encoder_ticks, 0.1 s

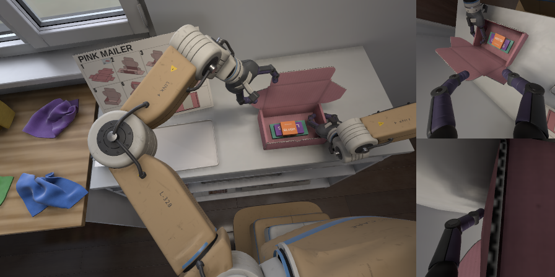R joints 82 0 -117 93 -75 -65 97, 488 -100 783, 80 -4 -60, -2 99 -10, 3, tips 0 -8 145, 0 12 144. L joints 107 38 -92 88 -60 28 85, 480 133 1006, 11 -61 -78, -35 71 -61, 62, tips 0 40 146, 0 -39 147. Torso joints 438. Base. Camera 108 282 1559, 40 4 -91, -9 -99 -8
2976,2044,717,3109,1189,1309,3156,3,0,-8,145,0,12,144,3270,2476,997,3045,1365,2365,3016,62,0,40,146,0,-39,147,438,0,0,2048

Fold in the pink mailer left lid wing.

2956,2028,701,3082,1187,1280,3169,0,0,11,135,0,-14,131,3231,2500,1027,2983,1404,2417,3017,62,0,40,146,0,-40,147,437,0,0,2048
